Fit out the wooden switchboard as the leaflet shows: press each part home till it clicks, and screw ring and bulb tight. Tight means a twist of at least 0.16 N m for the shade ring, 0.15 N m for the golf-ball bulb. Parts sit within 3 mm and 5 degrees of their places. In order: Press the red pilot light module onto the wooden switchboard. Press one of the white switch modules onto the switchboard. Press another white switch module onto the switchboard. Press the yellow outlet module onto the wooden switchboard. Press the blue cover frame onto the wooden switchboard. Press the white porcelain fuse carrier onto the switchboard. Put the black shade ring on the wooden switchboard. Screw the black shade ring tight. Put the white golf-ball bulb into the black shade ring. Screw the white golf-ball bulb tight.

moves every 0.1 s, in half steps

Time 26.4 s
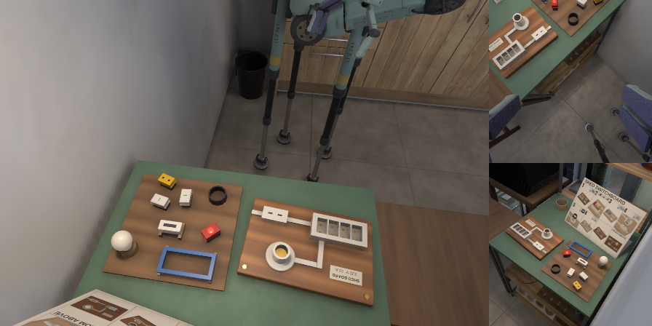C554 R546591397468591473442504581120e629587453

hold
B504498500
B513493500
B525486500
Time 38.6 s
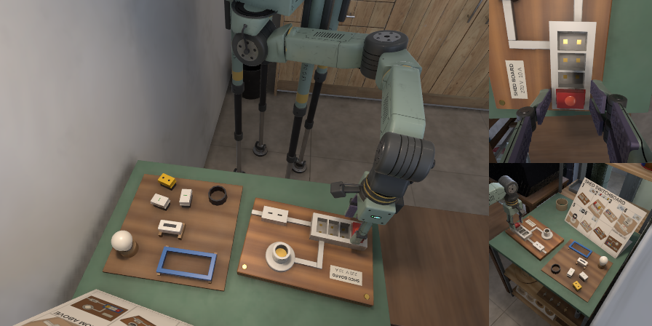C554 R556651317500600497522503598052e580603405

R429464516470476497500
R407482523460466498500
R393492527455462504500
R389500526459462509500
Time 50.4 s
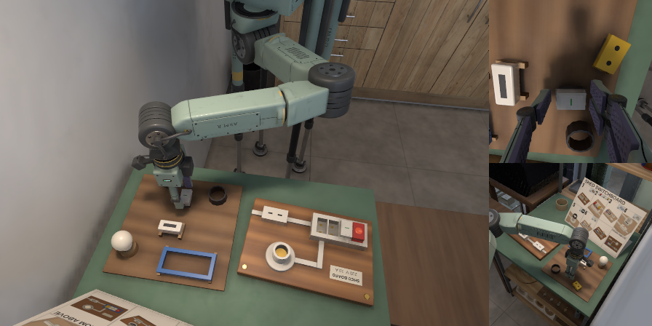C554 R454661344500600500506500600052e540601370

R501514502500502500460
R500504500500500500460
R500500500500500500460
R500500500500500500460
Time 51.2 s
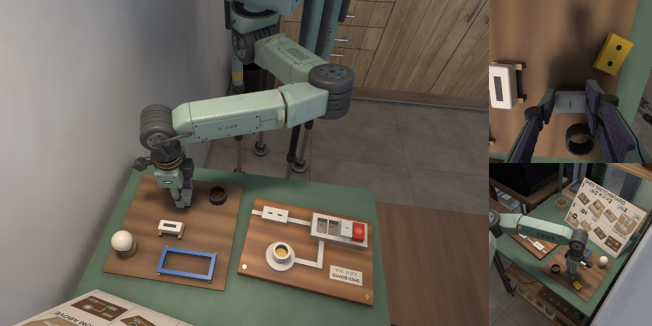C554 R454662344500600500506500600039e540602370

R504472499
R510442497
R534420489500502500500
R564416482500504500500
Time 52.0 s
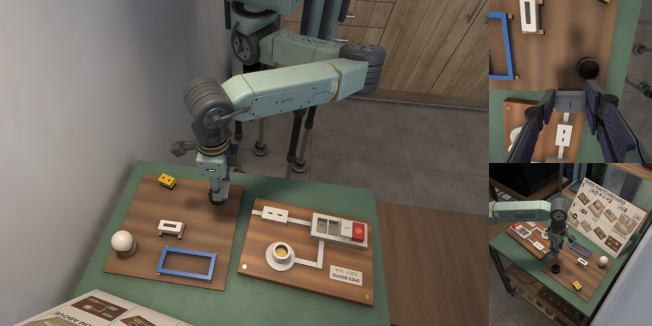C554 R483642336499600500512500599039e557596382

R625502465499508498500
R623502466499506498500
R625502463500506500500e546486553
R623500464500508500500e539480551
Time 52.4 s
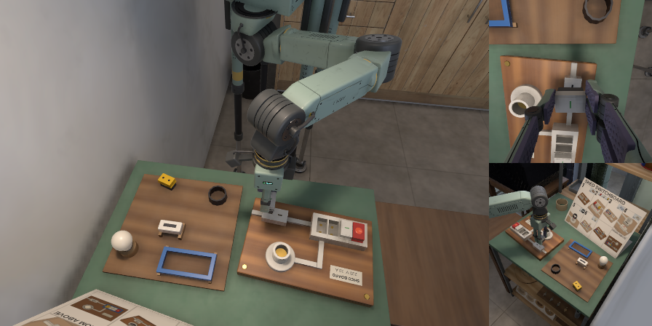C554 R510642329499600500517500598039e570598393

R623498466499508498500
R625504465499506498500
R621512466499506498500
R611518467499506498500
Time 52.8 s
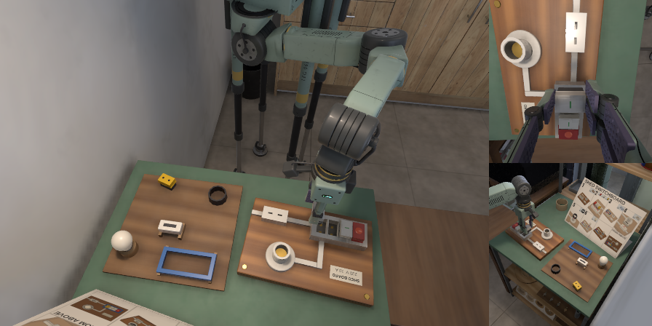C554 R537643322499600500523500597039e576599401

R581532477499504498500
R542540487499502498500
R513528496
hold
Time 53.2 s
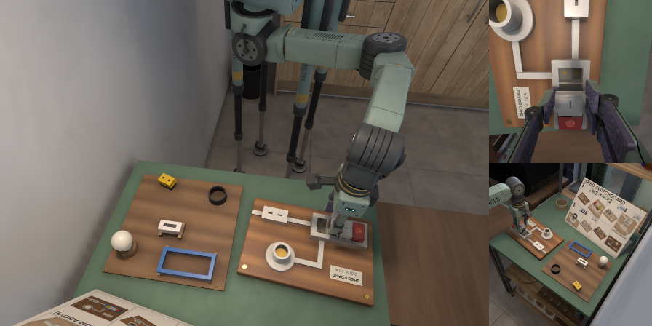C554 R545650320500600500524500597039e578603402

hold
hold
R499508498
R499516498500502500500
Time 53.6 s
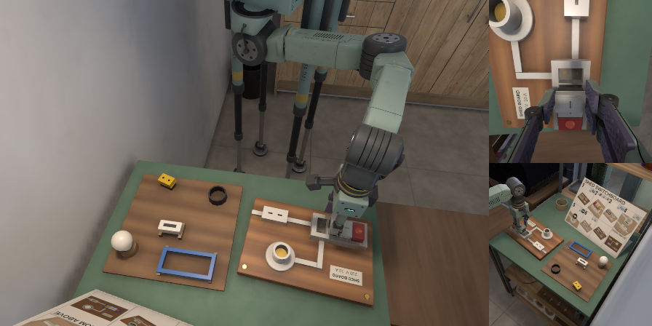C554 R545651320500600500524500597039e578603402

R498520501
R498518501
R500520500
R500530500501500502500
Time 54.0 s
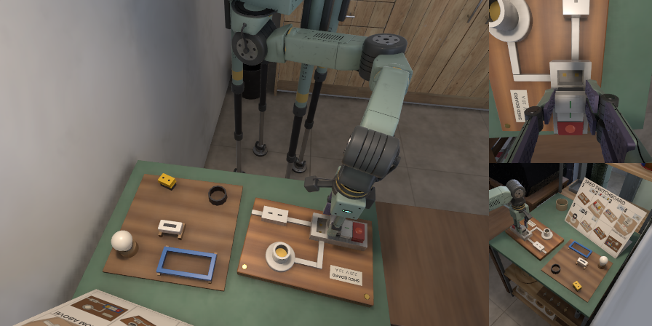C554 R545654320500600499525501597039e579604403

R499540498
R500528500
R500522500
R500516500
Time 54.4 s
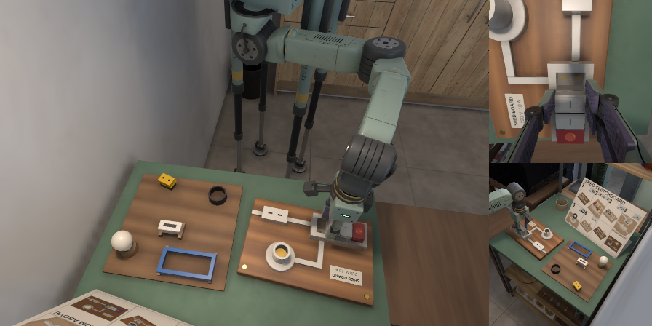C554 R545656320500600500525500597039e579606403

R499508498
R500498500
hold
R500496500
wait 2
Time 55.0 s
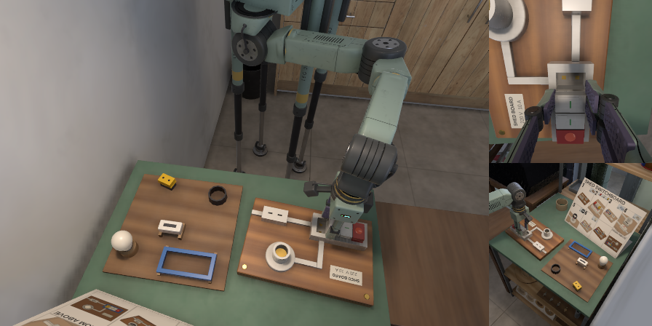C554 R545656320500600500525500597039e579606403

R500496500500500500513
hold
hold
hold
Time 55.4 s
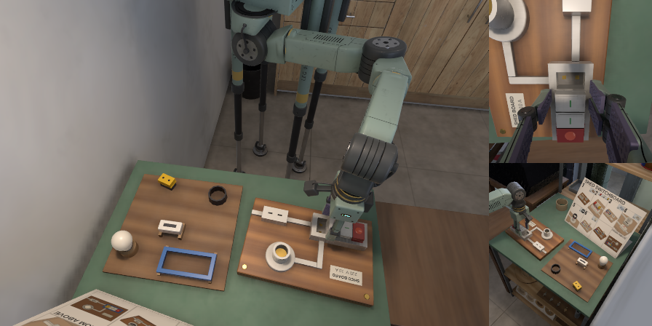C554 R545656320500600500525500597052e579606403

R500502500
hold
R496488501498498501500
R490464503496496499500
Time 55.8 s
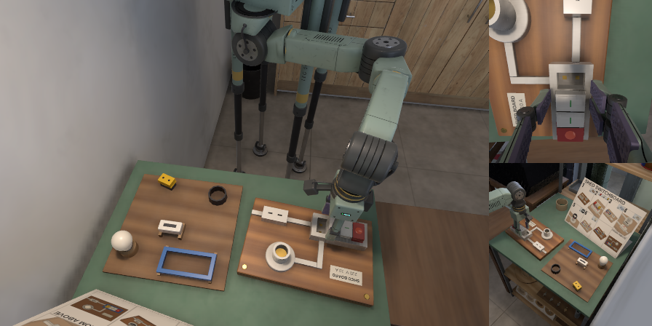C554 R544654320499600499524501597052e579606403

R468456512485488500500
R433466527471474501500
R407482537461464502500
R396492543458460505500
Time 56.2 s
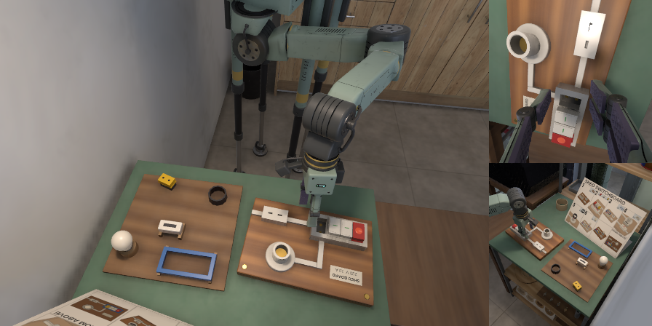C554 R529648326502597476504524597052e582601410

R394500543462460512500e511500522
R390504545468462518500e500504500
R386504546478462524500e489504478
R385504546490462528500
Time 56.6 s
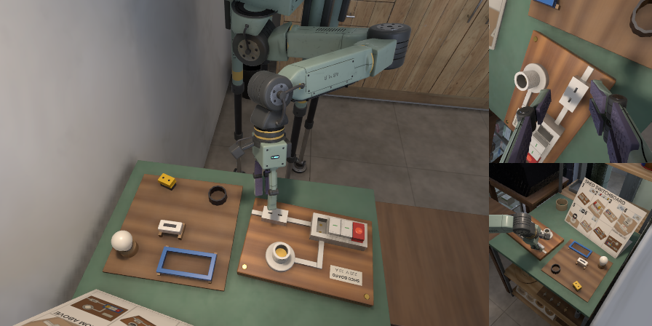C554 R505648335500590456472542586052e582601410

R388504545499464530500
R387506548506464532500
R390506549508464533500
R388506550508464533500
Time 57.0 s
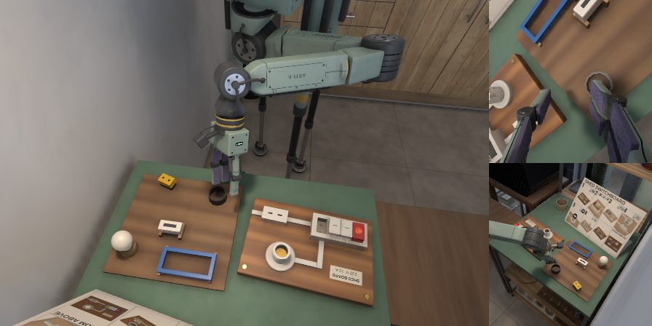C554 R481649346491590458441529575052e575600398

R385504548510464532500
R387504548512464532500
R385504548514464531500
R386506546517464528500
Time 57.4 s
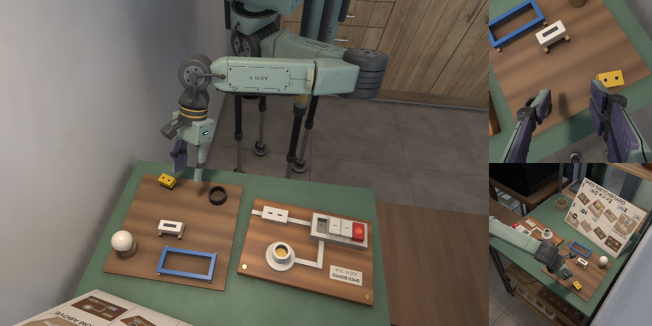C554 R456650356481590462419507558052e560600383

R401512533524470516500
R429520514533478498500
R453522496540488486500
R475522487539496477500
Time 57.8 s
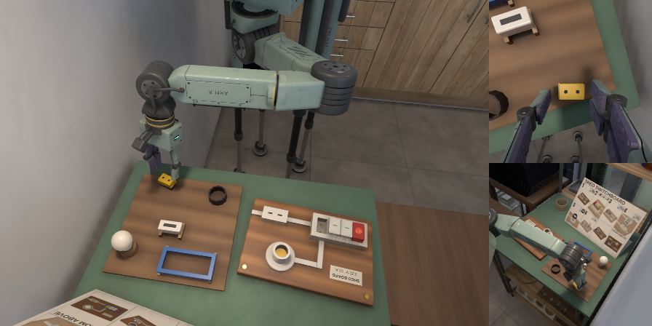C554 R442654358489598483411498546052e541600371

R487518485533500479500
R492514488526500483500
R495508491515500489500
R497504497
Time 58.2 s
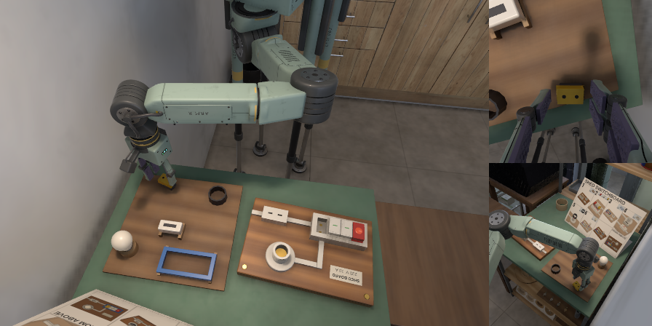C554 R440657355500600500411500545052e530601366

hold
hold
hold
R500510500
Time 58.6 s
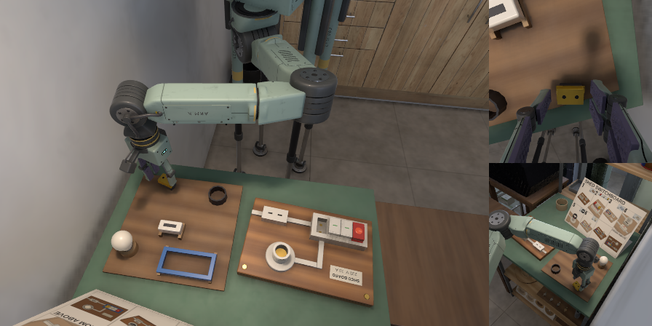C554 R440657355500600500411500546052e530601366

R500520500
R500526500
R500524500500500500460
R500514500500500500460
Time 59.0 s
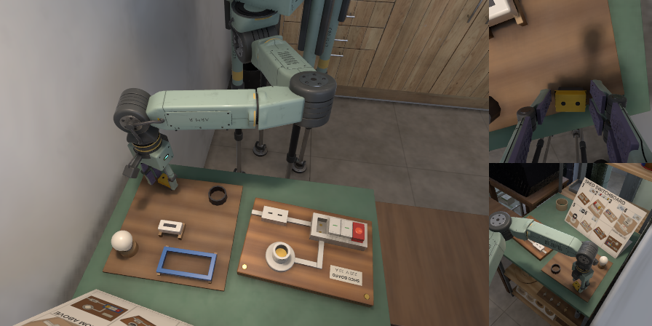C554 R440662356500600500411500546049e530603366

R500504500501500502460
R500500500501500502460e502508499
R500500500500500500460e499510498
Re497504499
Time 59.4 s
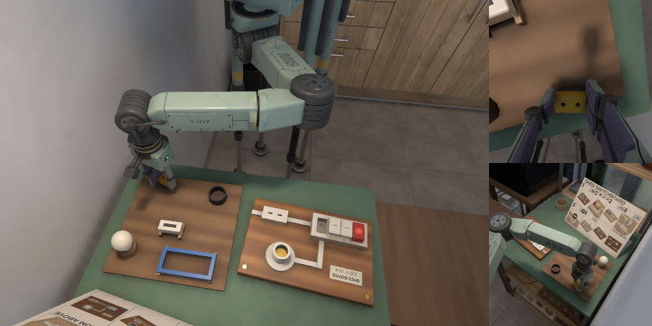C554 R440662355500600500411500546039e530605366

hold
hold
R500496500
R502472499
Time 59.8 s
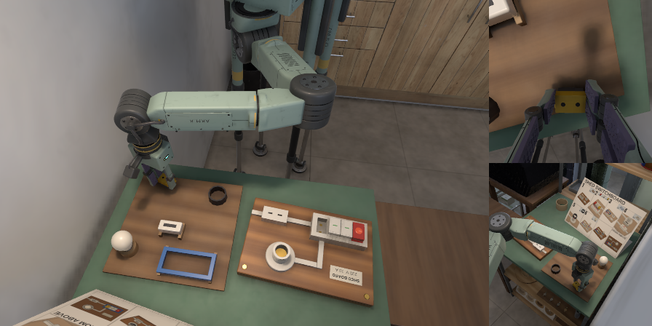C554 R440662356500600500411500546039e530605366

R510444497500504500500
R532422488500512500500
R556414478500522500500
R585434469502534499500
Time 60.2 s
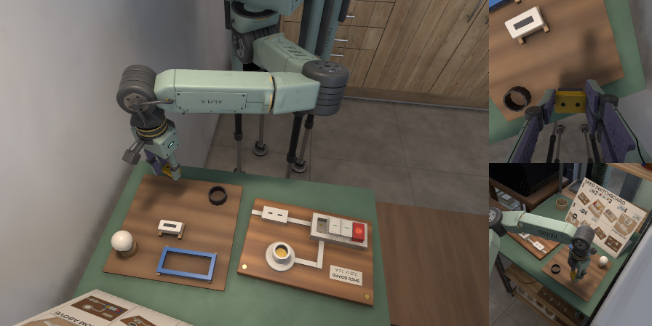C554 R449645352499600499417500556039e535598369

R604462463501542497500e579490538
R615484458499544498500e586492547
R619496459500546500500e584504549
R621500458500548500500e578494555
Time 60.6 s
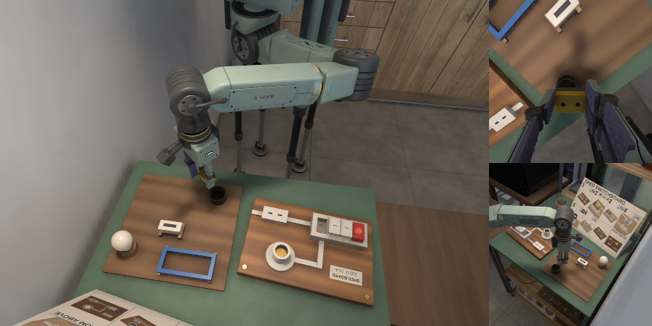C554 R474642344499600500441499580039e553598378

R620502456499548498500e570494556
R617500457499546498500e559506549
R619500457499546498500e554496552
R617500457499546498500e544494547
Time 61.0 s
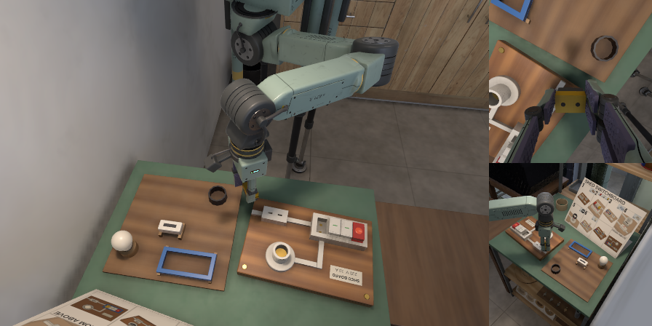C554 R499642335500600500471500596039e567597390

R621500458499548498500e540508542
R617502459500548500500e532506536
R619504457500548500500e526492538
R611510459497546499500e521500527
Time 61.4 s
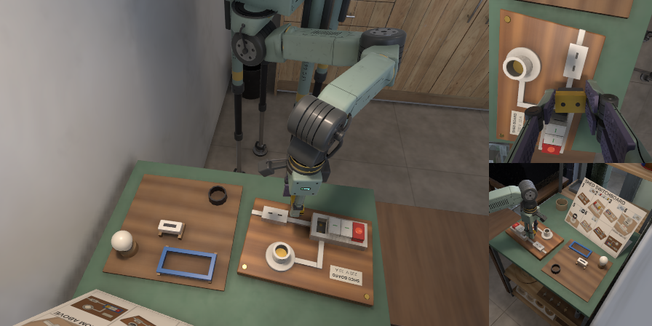C554 R525643326499600501506499600039e574597399

R603518462497542499500
R573532473499530498500
R538540486499516498500
R511528495
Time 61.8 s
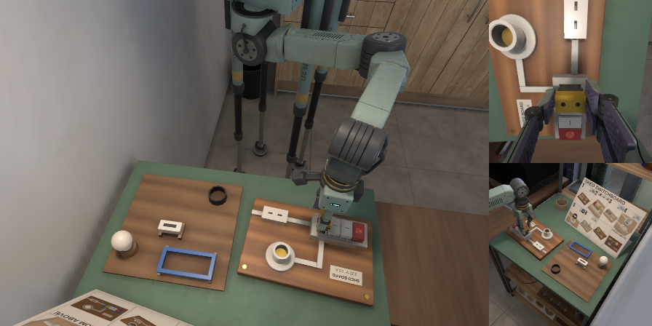C554 R539649321500600500525500597039e577602402

hold
hold
R500500500
R500502500
R499508498
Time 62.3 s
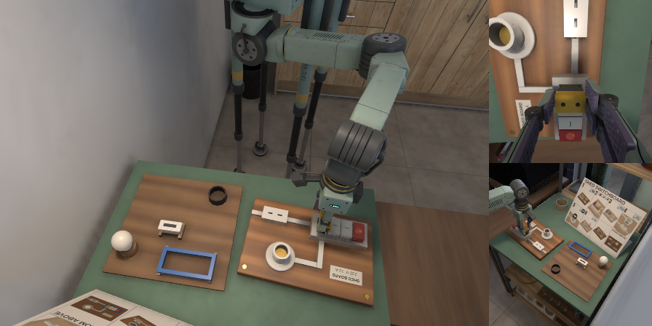C554 R539650321500600500525500597039e578603402

R497514499
R498518501
R500518500
R500520500
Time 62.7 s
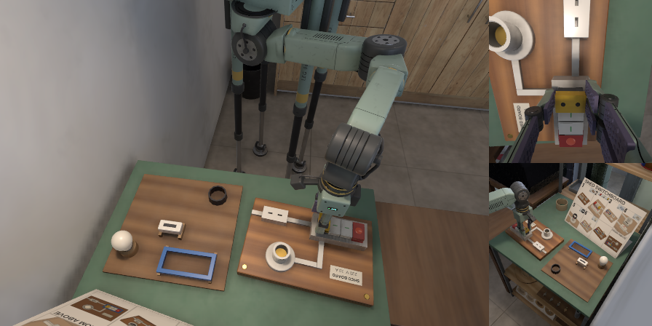C554 R538652321500600499525501597039e578604402

R500530500
R499538498
R499528498501500502500
R499522498
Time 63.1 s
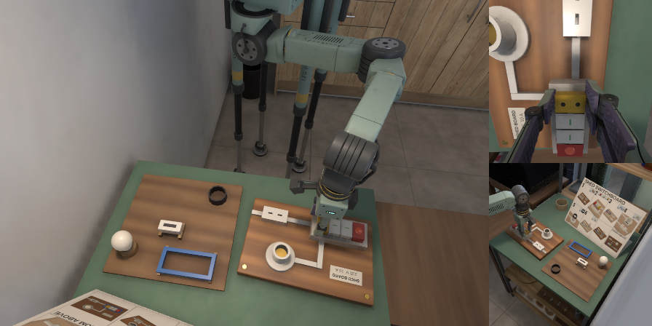C554 R538656321500600500524500597039e578606402

R499516498
R499508498
R499498498
R499496498
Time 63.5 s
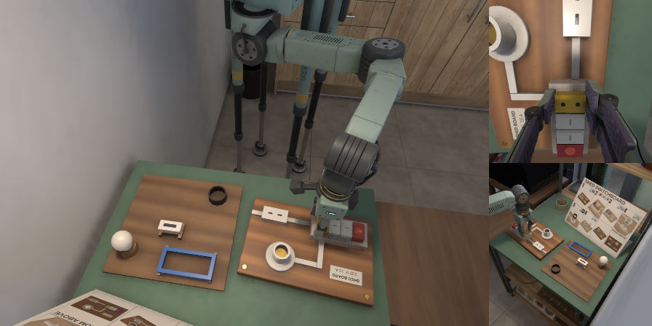C554 R538656321500600500524500597039e578606402

hold
hold
R499496498498500501510
hold
hold
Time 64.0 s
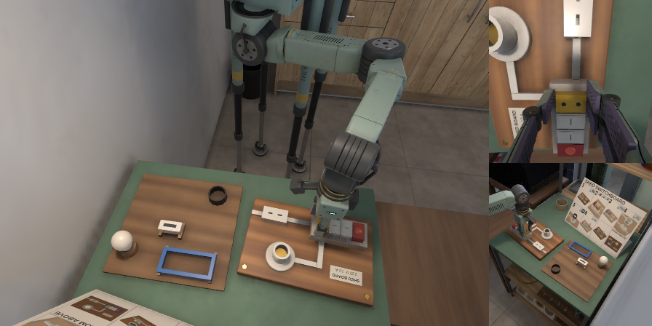C554 R538656321499600500524500597045e578606402

hold
R498488501500500500523
R491466499496500499500
R463456495485498500500
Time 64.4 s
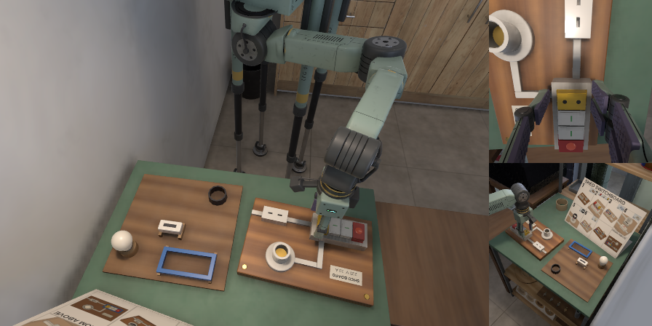C554 R538653321500600499524501597059e578604402

R424466490469498501500
R398486488458498500500
R389498486454496502500
R382504484455496504500
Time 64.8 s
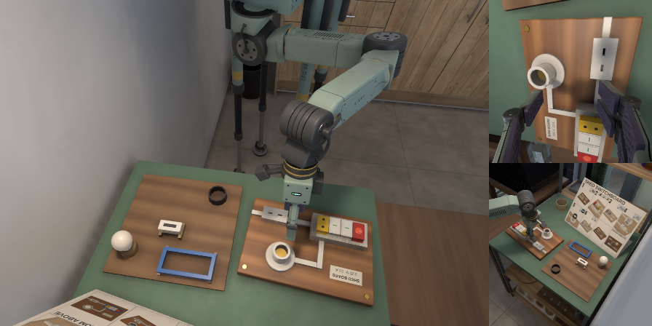C554 R518648318500596471522528593072e578602402

R383506486462496506500
R376506486471498509500
R376508486483500514500
R377508488490500516500e449518438
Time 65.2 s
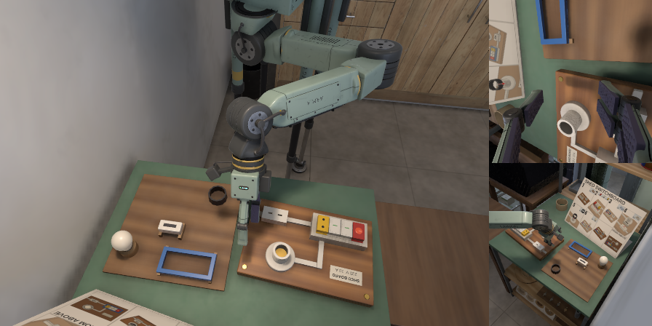C554 R492650315495587451518549586072e571603393

R381510489494500514500e443518438
R386514483505500511500e431516433
R396520476519500507500
R422526472532500501500
